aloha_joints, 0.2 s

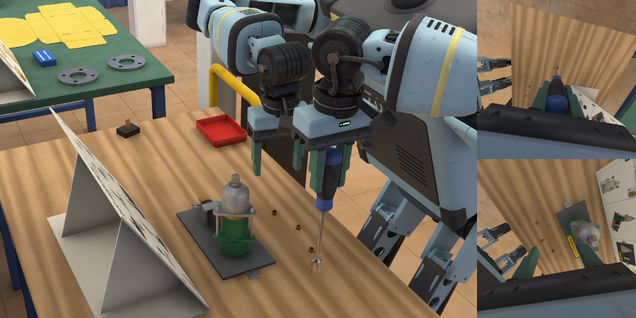R joints 122 9 -92 105 100 -87 16, 379 33 210, 0 0 -100, 98 -19 0, 70. L joints 153 52 -113 108 117 -93 141, 436 273 333, 1 0 -100, 100 -1 1, 29. Torso joints 451. Base. Camera 924 925 849, -39 -76 -51, -89 45 2
[2.678, 0.909, -1.975, 1.889, 2.040, -1.620, 2.459, 0.26, 2.127, 0.162, -1.603, 1.828, 1.747, -1.522, 0.283, 0.64, 0.451, 0.000, 0.000, 0.000]

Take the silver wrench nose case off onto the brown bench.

[2.679, 0.909, -1.974, 1.889, 2.040, -1.620, 2.459, 0.00, 2.141, 0.207, -1.603, 1.706, 1.762, -1.559, 0.351, 0.64, 0.451, 0.000, 0.000, 0.000]
